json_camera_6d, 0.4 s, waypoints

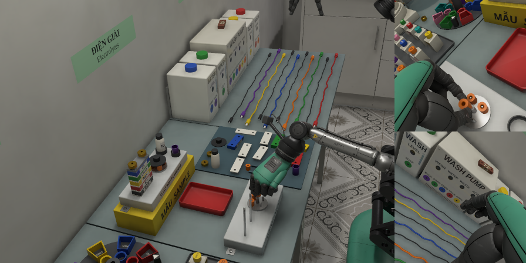R 438 -479 1702, 8 83 56, -93 -13 34, 96, tips 15 -12 123, 21 106 124, 4 106 125, -13 107 122, -28 104 102. L 178 172 1223, -7 72 70, 76 -42 50, 3, tips 16 -33 124, 16 -58 125, 7 -45 63, -10 -42 56, -22 -42 51. Base. Camera 929, -8 -83 -56
{"right": {"position": [0.438, -0.479, 1.702], "rotation": [-0.350, 0.548, -0.759, -0.933, -0.131, 0.336], "gripper": 0.096, "thumb": [0.015, -0.012, 0.123], "index": [0.021, 0.106, 0.124], "middle": [0.004, 0.106, 0.125], "ring": [-0.013, 0.107, 0.122], "little": [-0.028, 0.104, 0.102]}, "left": {"position": [0.178, 0.172, 1.223], "rotation": [-0.650, -0.560, 0.514, 0.758, -0.418, 0.501], "gripper": 0.003, "thumb": [0.016, -0.033, 0.124], "index": [0.016, -0.058, 0.125], "middle": [0.007, -0.045, 0.063], "ring": [-0.010, -0.042, 0.056], "little": [-0.022, -0.042, 0.051]}, "base": [0.000, 0.000, 0.000]}

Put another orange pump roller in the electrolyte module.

{"right": {"position": [0.437, -0.479, 1.703], "rotation": [-0.350, 0.548, -0.759, -0.933, -0.130, 0.336], "gripper": 0.096, "thumb": [0.015, -0.012, 0.123], "index": [0.021, 0.106, 0.124], "middle": [0.004, 0.106, 0.125], "ring": [-0.013, 0.107, 0.122], "little": [-0.028, 0.104, 0.102]}, "left": {"position": [0.183, 0.188, 1.216], "rotation": [-0.623, -0.573, 0.532, 0.780, -0.404, 0.478], "gripper": 0.000, "thumb": [0.017, -0.043, 0.121], "index": [0.018, -0.049, 0.122], "middle": [0.007, -0.044, 0.063], "ring": [-0.010, -0.042, 0.056], "little": [-0.021, -0.041, 0.051]}, "base": [0.000, 0.000, 0.000]}
